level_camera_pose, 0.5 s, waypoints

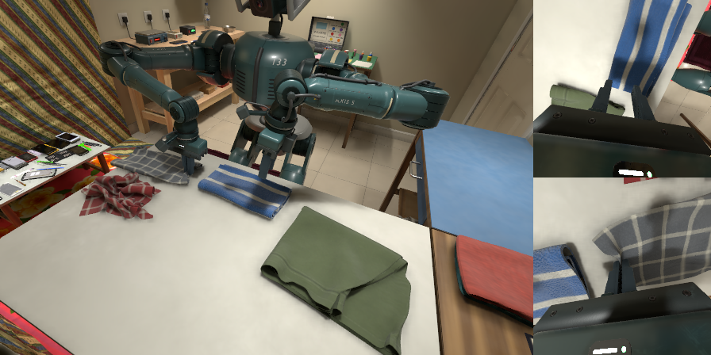R -212 499 641, -7 100 3, -94 -7 35, 3. L 27 376 506, -15 99 2, 38 4 93, 35. Base. Camera 1275, 4 62 78, 100 -7 0
R447625410493600503406493535003 L507594377485599502538504593035 B500500500

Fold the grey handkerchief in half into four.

R442615412497600502406497535004 L507594377485599502537503593035
